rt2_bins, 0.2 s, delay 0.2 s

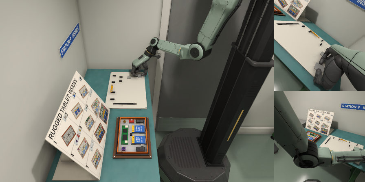R 459 -257 0, -2 11 -99, 98 20 0, 9, tips 22 35 129, 24 75 131, 8 52 78, -14 50 70. Camera 526 906 761, -4 -79 -61, -100 3 3

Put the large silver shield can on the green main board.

0 129 133 138 128 128 128 255 128 128 128 128 128 128 128 130 128 128 129 127
